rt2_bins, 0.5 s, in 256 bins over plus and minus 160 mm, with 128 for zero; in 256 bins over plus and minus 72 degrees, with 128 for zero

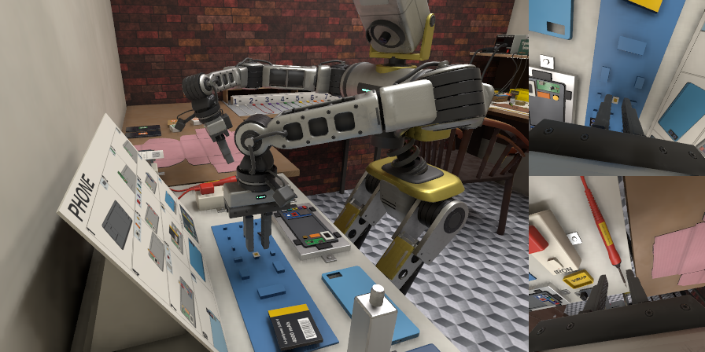R 465 -157 87, -34 4 -94, -11 -99 0, 33. L 533 219 46, 0 0 -100, 99 -10 0, 19. Base. Camera 743 719 409, -38 -84 -39, -91 41 0

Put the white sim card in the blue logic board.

0 128 128 128 128 128 128 178 127 128 118 128 127 128 212 128 128 128
